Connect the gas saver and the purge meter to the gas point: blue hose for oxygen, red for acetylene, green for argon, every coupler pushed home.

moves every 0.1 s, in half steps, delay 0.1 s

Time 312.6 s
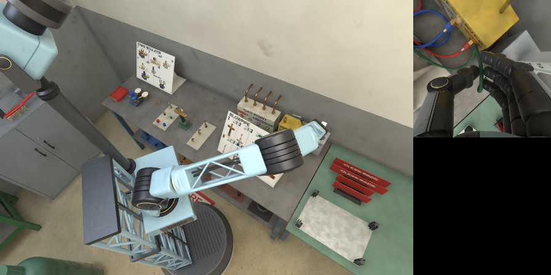C557 R597792417514592537598482509005t500484676i530504677m500512679r470508678e530649330

R508490502501514491500
hold
R501496498
R500496500498500499500
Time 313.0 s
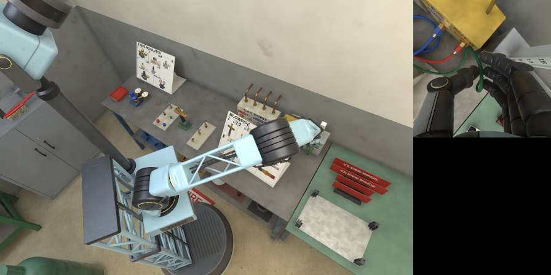C557 R599792417520591537598478502005t500484676i530504677m500512679r470508678e528646334

hold
R497496501499498502500
R489498496499490509500
R481500489500482516500
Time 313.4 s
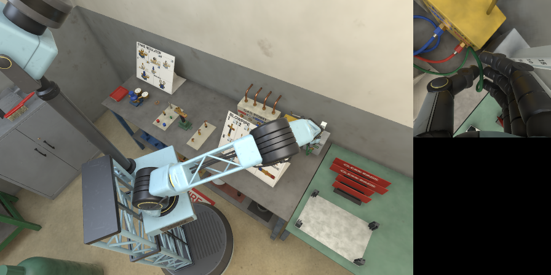C557 R598792417518591537598479504005t500484676i530504677m500512679r470508678e528646334

R477502484499476521500e526552434
R472506485499474525500
R472510485496472526500
R471514487494470522500
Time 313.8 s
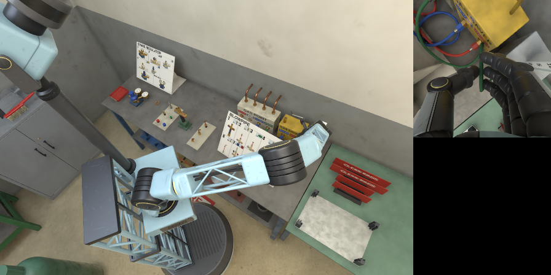C557 R591793414494593537597497524005t500484676i530504677m500512679r470509679e534659320

R469522489491470518500
R471528490490472513500
R473536491489472510500
R475540495488474504500
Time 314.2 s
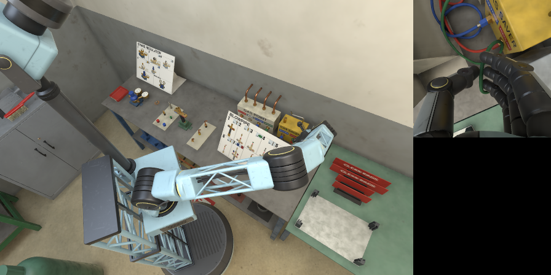C557 R586798412479593530591507541005t500484676i530504677m500512679r470508678e536666322

R477542496488476500500
R479544497489478498500
R480546495489478498500
R483546497490478497500
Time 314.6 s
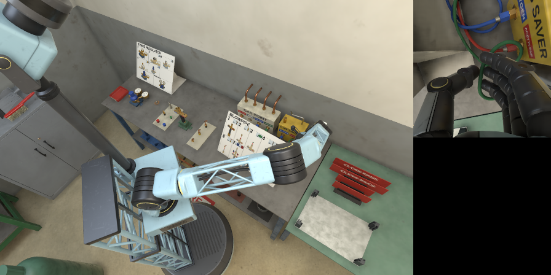C557 R580809410474595517581512557006t500483676i530504677m500512679r470506677e538672330

R485536498491482495500
R488530497493486496500e501512517
R493516500
R498506499498496499500
